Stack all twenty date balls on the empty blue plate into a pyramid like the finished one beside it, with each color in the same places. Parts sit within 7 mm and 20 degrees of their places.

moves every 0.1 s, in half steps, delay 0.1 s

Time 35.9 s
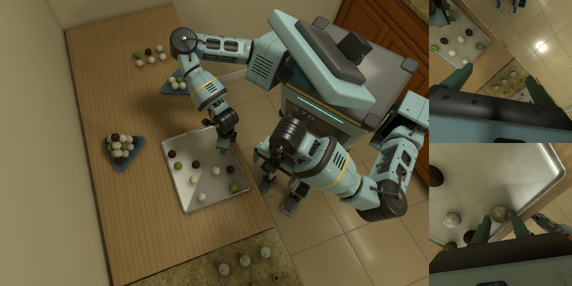C561 R509782400500600500523500597038e470694457 L543709343500600500579500438110e606688313

R499512498e501488491
R500506500498500501497e502490495
R501504502500500500500
R499498498500500500497
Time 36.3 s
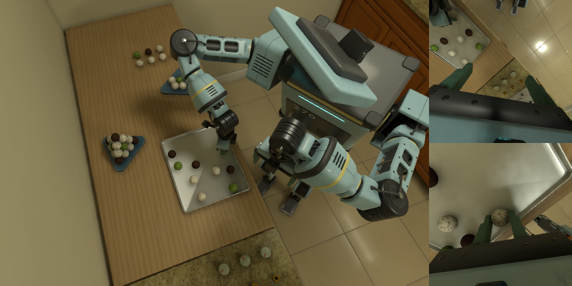C561 R509783400500600500523500597034e471693456 L543709343500600500579500438110e606687313

hold
R500500500
R497488503
R492468507
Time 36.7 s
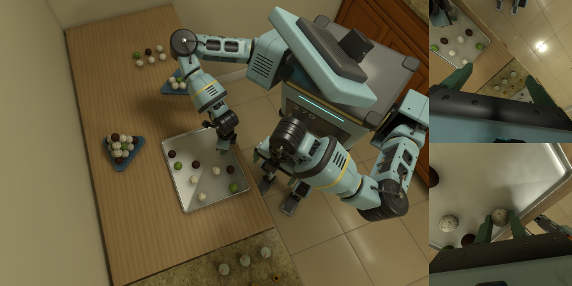C561 R509781400500600500523500597033e471692457 L543709343500600500579500438110e606687313

R478458521500508500500
R456462542500522500500
R438472562500532500500
R430478574500534500500e524548634
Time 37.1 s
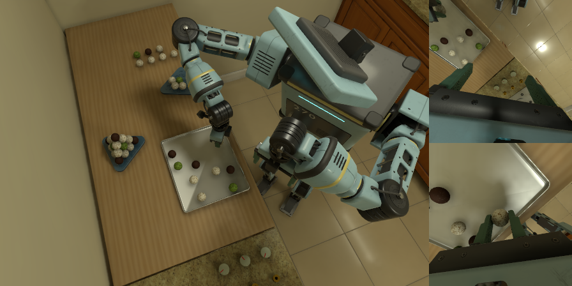C561 R500774408500600500536500593033e473693475 L543709343500600500579500438110e606687313

R431484578500534500500
R434488579500534500500
R435488581503534501500
R436490585503534501500
